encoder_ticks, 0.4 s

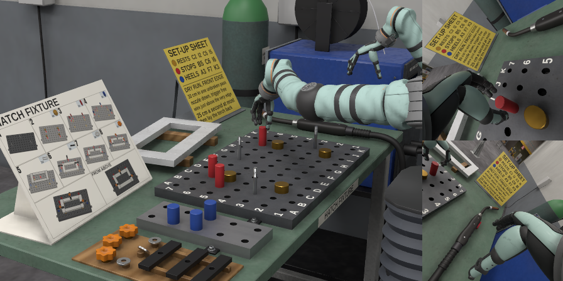R joints 19 59 31 122 113 -137 73, 407 -439 189, 0 0 -100, 100 -8 0, 81, tips 13 -10 103, 18 89 104, 3 90 105. L joints 87 2 -53 43 70 -70 42, 617 -143 69, 0 0 -100, -83 55 0, 40, tips 13 -13 105, 18 -65 106, 3 -65 105. Torso joints 250. Base. Camera -166 1516 623, 48 -82 -32, -86 -50 0
2266,2723,2400,3438,3330,488,2875,81,13,-10,103,18,89,104,3,90,105,3043,2072,1441,2535,2850,1250,2529,40,13,-13,105,18,-65,106,3,-65,105,250,0,0,2048

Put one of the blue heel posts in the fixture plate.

2266,2721,2399,3438,3329,487,2874,81,13,-10,103,18,89,104,3,90,105,2985,2242,1428,2816,2887,1126,2687,40,13,-13,105,18,-65,106,4,-65,105,250,0,0,2048
